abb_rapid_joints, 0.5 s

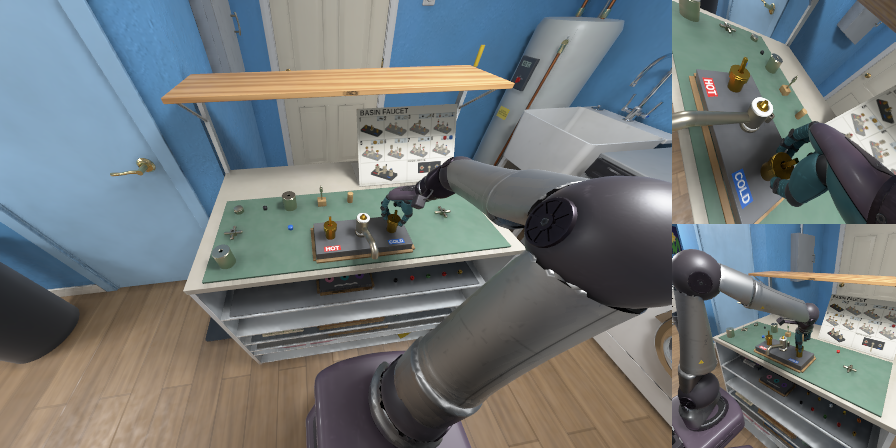R joints 62 16 40 103 29 50 -77, 488 -101 92, -1 0 -100, 80 61 0, 32, tips 14 24 124, 24 70 125, 6 72 125, -10 40 58, -22 40 53. Torso joints 553. Base. Head -7 46. Camera 21 142 580, 69 -9 -72, -13 -99 0
MoveAbsJ [61.8,15.6,40.2,102.9,29.0,50.3,-77.3], vmax, fine, tool0;
g_MoveTo 32.5;
Set_thumb [14.3,23.5,124.1];
Set_index [24.4,70.3,125.2];
Set_middle [6.1,71.7,124.8];
Set_ring [-9.9,40.5,58.5];
Set_little [-21.5,40.0,53.0];
Set_torso [552.6];
Set_base [0.0,0.0,0.0];
Set_head [-7.5,45.8];

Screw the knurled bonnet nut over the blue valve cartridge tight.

MoveAbsJ [47.3,2.9,31.7,114.2,3.0,26.8,-7.3], vmax, fine, tool0;
g_MoveTo 18.1;
Set_thumb [17.3,45.4,118.1];
Set_index [22.3,60.4,123.2];
Set_middle [6.1,61.8,121.8];
Set_ring [-9.9,42.1,56.2];
Set_little [-21.6,41.5,51.4];
Set_base [0.1,-0.1,0.0];
